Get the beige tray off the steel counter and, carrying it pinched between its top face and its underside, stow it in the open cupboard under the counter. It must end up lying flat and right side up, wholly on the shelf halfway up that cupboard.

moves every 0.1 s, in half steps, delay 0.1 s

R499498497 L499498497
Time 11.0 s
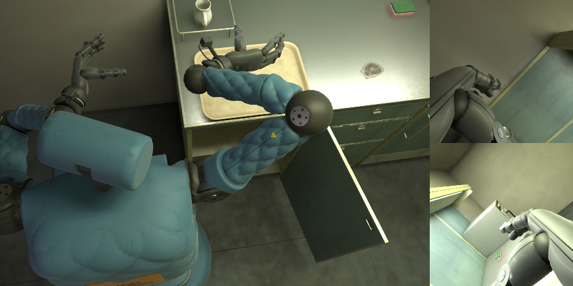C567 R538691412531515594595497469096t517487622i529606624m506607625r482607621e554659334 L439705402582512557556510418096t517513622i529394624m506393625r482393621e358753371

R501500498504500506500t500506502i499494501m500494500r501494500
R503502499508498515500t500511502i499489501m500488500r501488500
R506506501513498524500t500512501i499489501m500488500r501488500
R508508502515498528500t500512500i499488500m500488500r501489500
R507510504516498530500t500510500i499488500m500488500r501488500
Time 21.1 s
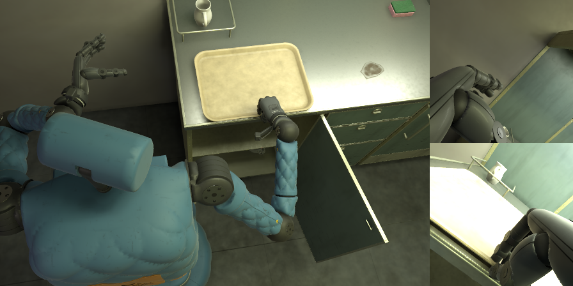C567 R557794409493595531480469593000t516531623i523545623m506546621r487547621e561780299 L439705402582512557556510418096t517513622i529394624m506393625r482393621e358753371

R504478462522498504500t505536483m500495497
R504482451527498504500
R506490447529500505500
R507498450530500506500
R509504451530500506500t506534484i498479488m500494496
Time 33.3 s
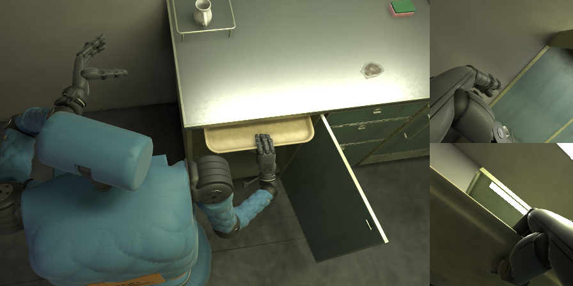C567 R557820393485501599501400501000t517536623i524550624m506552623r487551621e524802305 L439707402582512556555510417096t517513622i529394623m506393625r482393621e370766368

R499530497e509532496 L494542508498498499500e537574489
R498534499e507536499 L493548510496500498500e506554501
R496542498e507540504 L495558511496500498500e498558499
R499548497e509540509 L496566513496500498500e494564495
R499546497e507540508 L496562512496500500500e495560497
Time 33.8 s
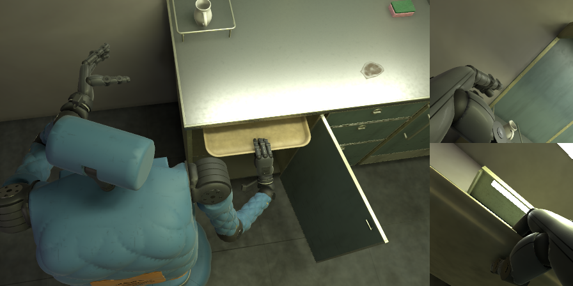C567 R557833393485501599501400501000t517536623i524550624m506551623r487551620e527812304 L438723406582514556556507417096t517513622i529394623m506393625r482393621e374785367

R498540499e504540506 L496556512496500500500e496554503
R498538499e503540504 L495552511e497552505
R499536497e501540503 L495552511496500498500e497552505
R499540497e502540505 L496558512496500498500e498554504
R498542499503500499500e502540505 L496558513496500500500e498556504
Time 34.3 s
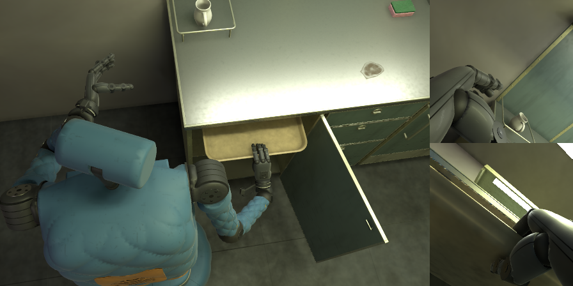C567 R557846393485501599501400501000t517536623i524550624m506551623r487551620e528823305 L438740410582515555556503417096t517513622i529394623m506393625r482393621e373801368

R498540499e500540504 L496558513496500500500e498554504
R499534497e500538504 L496552512496500498500e501550507
R499534497e500538504 L496554513496500500500e499552506
R498536499e501540507 L496556513496500500500e497552505
R498538499e500540509 L495558515494500499500e497554505
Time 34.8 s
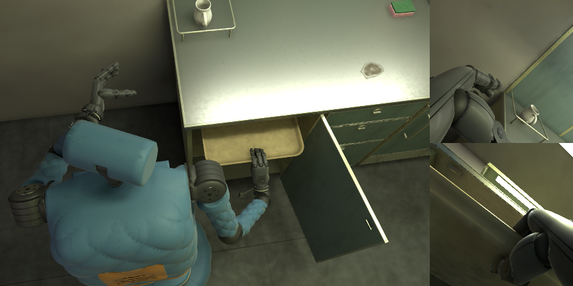C567 R557858393485502599500400502000t517536623i524550624m506551623r487551620e529834305 L437756414582518555556499417096t517513622i529394623m506393625r482393621e373816370

R499538497e500540509 L496556513495500497500e498554504
R499536497e501538507 L496556513496500498500e498554504
R498534499e501538507 L496556513496500500500e499554506
R498536499e500538509 L495558515494500499500e499554506
R499538497e502538510 L495560515494500499500e498554504
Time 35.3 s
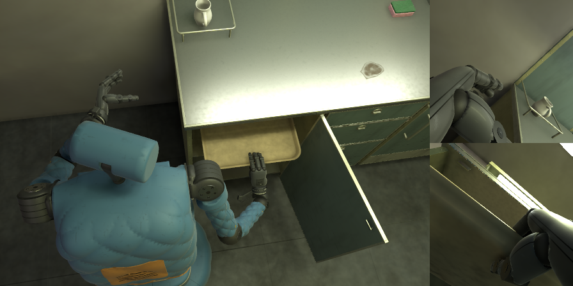C567 R557870393485502599500400502000t517536623i524550624m506551623r487551620e529845306 L436773419582520554556494417096t517513622i529394623m506393625r482393621e373831371

R499536497e502538510 L495560515494500499500e498554504
R498534499e501536507 L496554513496500500500e498552508
R498534499t507538479m500497499r500495498e502538510 L497556514496500500500e498552508
R498536499e502538510 L496560516494500499500e497554505
R500530500e503536508 L496554513495500497500e500552509
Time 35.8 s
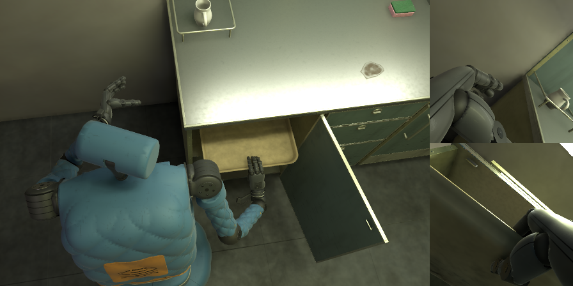C567 R557882393485502599500400502000t517536623i524550624m506552624r487551621e530855307 L435791424582522552555489417096t517513622i529394623m506393625r482393621e373846373

R500522500506500501500e501534503 L495542511496500498500e504544518
R498516499e501524503 L496530507e504532515
R499508497e502514505 L498518504498500499500e500518504
R499498497 L499504497e499506497
hold
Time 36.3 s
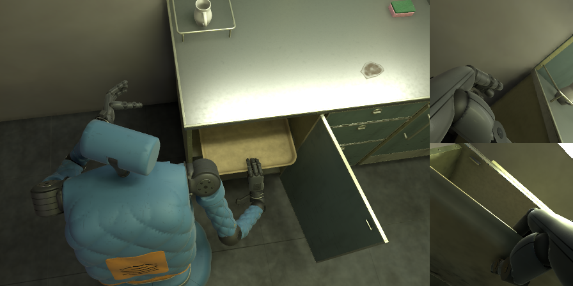C567 R558886393485501599500400501000t517536623i524550624m506552624r487551621e531860307 L435798426582523552555487418096t517513622i529394623m506393625r482393621e373853376

R498496499504500500500
hold
R498496499
R497502501
R496522507
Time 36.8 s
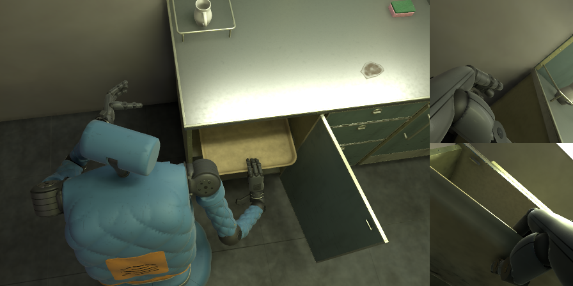C567 R557887394485501599500400501000t517536623i524550624m506552624r487551621e531860308 L435798426582523552555487418096t517513622i529394623m506393625r482393621e373853376

R496542518
R494550530503498499500
R492546538
R491536540
R492524538502500501500
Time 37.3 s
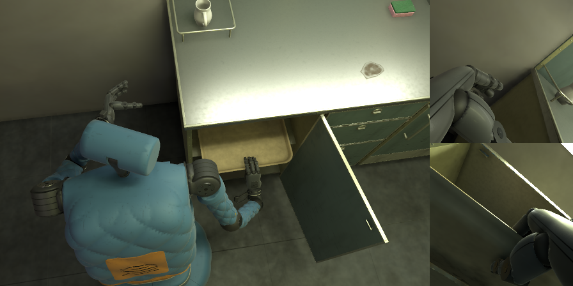C567 R556900402484501599500400501000t517536623i524550624m506552624r487551621e533866326 L435798426582523552555486418096t517513622i529394623m506393625r482393621e373853376

R492512534
R493506528
R496506518
R497506510
R497502505t508538479r500493497
